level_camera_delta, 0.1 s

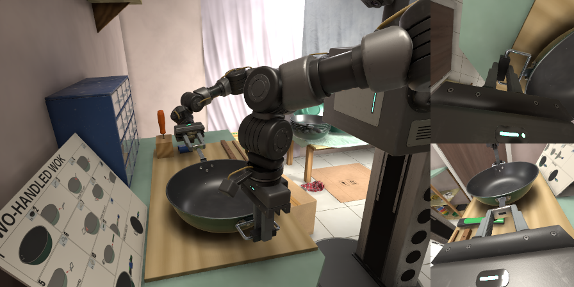R -84 356 891, 34 29 -90, -94 0 -35, 38. L 81 371 445, 0 100 0, -35 0 94, 19. Base. Camera 475, -2 36 93, 100 5 0

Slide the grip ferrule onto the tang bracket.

R501500497500500500490 L500500500500500500481 B500500500
